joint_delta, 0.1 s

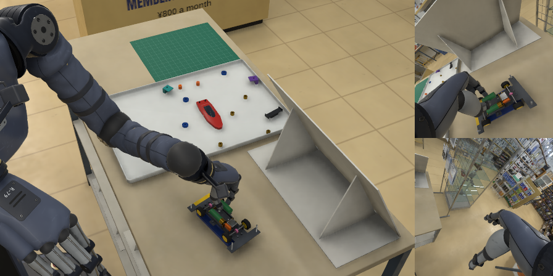R joints 112 52 -75 118 84 -97 64, 473 -189 468, 0 0 -100, 100 0 0, 96, tips 15 -12 123, 21 106 124, 4 106 125, -13 107 122, -28 104 102. L joints 19 15 -20 104 -15 -109 76, 517 262 78, 2 -5 -100, -43 -90 4, 3, tips 16 -34 124, 17 -57 126, 6 -45 63, -10 -43 56, -22 -42 51. Torso joints 734. Base. Camera 789 -418 1010, -30 65 -70, 91 42 0

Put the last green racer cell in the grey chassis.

R500501500500500500500500t500500500 L485498526507523521506497t502489497i501510496m500500500r500500500l501501500 B500500500
